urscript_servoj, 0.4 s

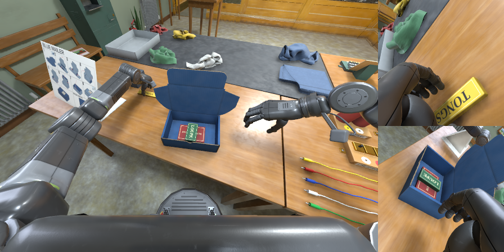R joints 76 86 -74 125 113 -53 -43, 351 -259 162, 11 7 -99, 30 95 10, 68, tips 15 5 125, 21 88 126, 4 88 125, -13 89 122, -27 90 109. L joints 68 24 -57 50 44 -52 1, 713 260 35, 11 23 -97, -95 31 -3, 58, tips 15 -10 124, 21 -83 125, 4 -84 125, -13 -84 121, -27 -86 110. Torso joints 290. Base. Head 0 53. Camera 87 -1 549, 57 0 -82, 0 -100 0
servoj([1.3292, 1.5091, -1.2854, 2.1855, 1.9695, -0.9318, -0.7493]) # right
rq_move(74) # right
set_thumb([0.015, 0.005, 0.125]) # right
set_index([0.021, 0.088, 0.126]) # right
set_middle([0.004, 0.088, 0.125]) # right
set_ring([-0.013, 0.089, 0.122]) # right
set_little([-0.027, 0.090, 0.109]) # right
servoj([1.1786, 0.4265, -1.0003, 0.8733, 0.7618, -0.9119, 0.0177]) # left
rq_move(101) # left
set_thumb([0.015, -0.010, 0.124]) # left
set_index([0.021, -0.083, 0.125]) # left
set_middle([0.004, -0.084, 0.125]) # left
set_ring([-0.013, -0.084, 0.121]) # left
set_little([-0.027, -0.086, 0.110]) # left
set_torso([0.290])
set_base([0.000, 0.000, 0.0000])
set_head([0.0017, 0.9190])

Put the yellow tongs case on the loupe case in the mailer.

rq_move(73) # right
set_thumb([0.015, 0.006, 0.125]) # right
servoj([1.1502, 0.4123, -1.0027, 0.8424, 0.7376, -0.8633, 0.0302]) # left
rq_move(100) # left
set_index([0.022, -0.083, 0.125]) # left
set_base([0.000, 0.000, 0.0002])
set_head([0.0043, 0.9167])
